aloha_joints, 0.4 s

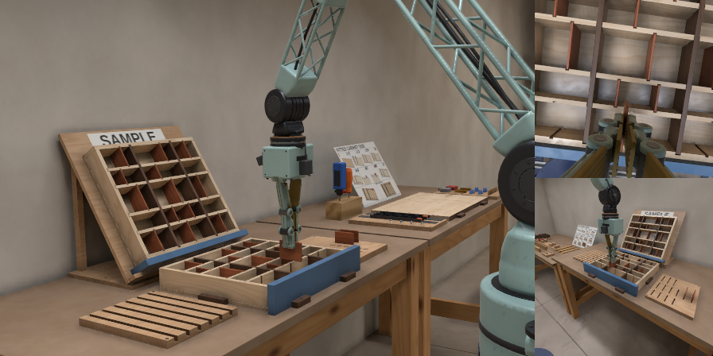R joints 17 35 114 -2 31 -17, 693 -209 127, 1 -2 -100, 2 -100 2, 3. Torso joints 149. Camera -177 1108 477, 58 -81 -12, -82 -58 -2
[0.298, 0.609, 1.987, -0.028, 0.534, -0.292, 0.02, 0.149]

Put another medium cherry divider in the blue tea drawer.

[0.184, 0.578, 2.066, 0.001, 0.498, -0.203, 0.00, 0.149]
